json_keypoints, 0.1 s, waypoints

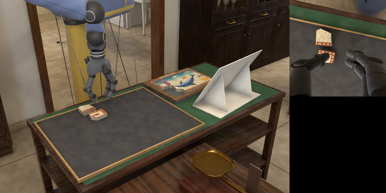R 559 -640 85, -1 0 -100, 21 98 0, 46, tips 0 -35 176, 15 34 178, -15 34 178. Camera 1422 -1536 710, -51 73 -46, 82 57 -2
{"arm": {"points": [559.8, -640.8, 205.3, 552.2, -672.8, 85.2, 566.0, -607.8, 85.4], "thumb": [0.0, -35.1, 176.4], "index": [15.2, 34.1, 178.2], "middle": [-15.2, 33.7, 177.9]}}

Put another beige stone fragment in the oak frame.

{"arm": {"points": [542.0, -671.0, 207.5, 533.3, -703.3, 87.6, 549.9, -639.0, 87.5], "thumb": [0.0, -35.2, 176.4], "index": [15.2, 34.2, 178.2], "middle": [-15.2, 32.5, 177.8]}}
